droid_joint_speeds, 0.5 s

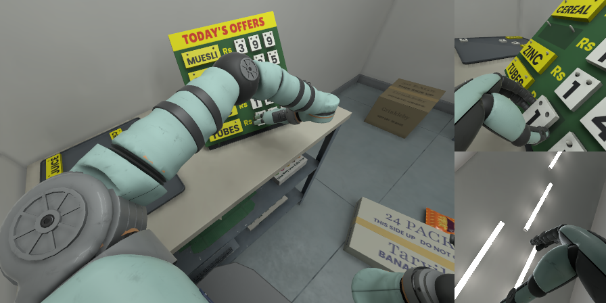R joints 10 11 -36 132 -134 -68 -128, 289 -113 315, 15 44 89, 5 -90 44, 81, tips 13 -10 103, 18 89 104, 3 90 105. L joints 105 29 -125 59 -134 130 -19, 590 305 67, 39 66 -64, 85 -52 -1, 33, tips 11 -16 104, 18 -61 105, 4 -62 105. Torso joints 213. Base. Head 39 42. Camera 142 53 482, 46 47 -75, 62 -78 -10

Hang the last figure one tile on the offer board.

[0.00, 0.00, 0.00, 0.00, 0.00, 0.00, 0.00, 0.00, 0.000, 0.000, 0.000, 0.000, 0.000, 0.000, 0.000, 0.000, 0.000, -0.05, -0.01, 0.00, -0.08, 0.00, -0.04, -0.02, 0.78, 0.003, 0.002, 0.000, 0.000, 0.000, 0.000, 0.000, 0.000, 0.000, 0.000, 0.000, 0.000, 0.000, 0.00, 0.00]
